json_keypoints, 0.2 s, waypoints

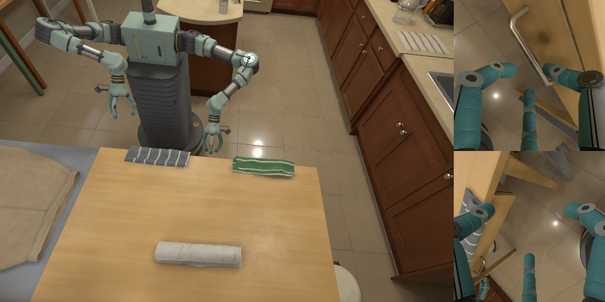R 487 -72 934, 53 0 -85, -85 0 -53, 97, tips 0 -56 147, 49 28 147, -49 28 147. L 568 392 810, 64 0 -76, 76 0 64, 39, tips 0 28 147, 24 -14 146, -24 -14 146. Base. Camera 1299 452 1848, -58 2 -82, -7 99 7
{"right": {"points": [423.9, -72.4, 1035.9, 537.1, -72.3, 964.9, 437.6, -72.6, 903.1], "thumb": [0.0, -56.1, 146.6], "index": [49.2, 28.4, 146.8], "middle": [-49.3, 28.4, 146.8]}, "left": {"points": [490.2, 392.8, 902.2, 590.3, 392.3, 829.6, 544.8, 392.4, 791.3], "thumb": [0.0, 27.8, 146.6], "index": [23.7, -13.8, 146.1], "middle": [-24.1, -14.0, 146.3]}, "base": [0.0, 0.0, 0.000]}

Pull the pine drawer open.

{"right": {"points": [423.8, -72.5, 1035.8, 537.1, -72.3, 964.9, 437.5, -72.6, 902.9], "thumb": [0.0, -56.2, 146.6], "index": [48.8, 28.9, 146.9], "middle": [-49.0, 28.1, 146.8]}, "left": {"points": [495.5, 392.4, 896.5, 595.7, 391.9, 823.9, 549.9, 392.1, 785.4], "thumb": [0.0, 27.9, 146.7], "index": [24.0, -14.0, 146.2], "middle": [-24.5, -14.2, 146.4]}, "base": [-0.1, -0.1, 0.000]}
